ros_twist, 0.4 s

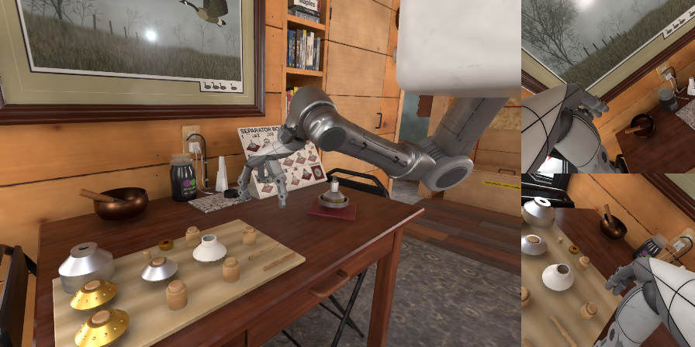R 471 -43 140, 0 -1 -100, 95 30 -1, 85, tips 10 0 134, 26 101 135, 7 101 136, -11 43 71. L 646 192 603, 0 0 -100, -100 0 0, 104, tips 9 10 133, 25 -112 135, 7 -113 135, -11 -113 131. Camera 25 315 351, 76 -60 -25, -62 -79 0

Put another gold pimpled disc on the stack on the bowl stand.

right_twist: {linear: {x: -0.037, y: 0.243, z: -0.021}, angular: {x: 0.01, y: -0.01, z: 0.26}}
right_gripper: {position: 0.084}
right_thumb: {thumb_x: 0.000, thumb_y: 0.000, thumb_z: 0.000}
right_index: {index_x: 0.000, index_y: 0.000, index_z: 0.000}
right_middle: {middle_x: 0.000, middle_y: 0.000, middle_z: 0.000}
right_ring: {ring_x: 0.000, ring_y: 0.000, ring_z: 0.000}
left_twist: {linear: {x: 0.000, y: 0.001, z: 0.000}, angular: {x: 0.00, y: 0.00, z: 0.00}}
left_gripper: {position: 0.104}
left_thumb: {thumb_x: 0.000, thumb_y: 0.000, thumb_z: 0.000}
left_index: {index_x: 0.000, index_y: 0.000, index_z: 0.000}
left_middle: {middle_x: 0.000, middle_y: 0.000, middle_z: 0.000}
left_ring: {ring_x: 0.000, ring_y: 0.000, ring_z: 0.000}
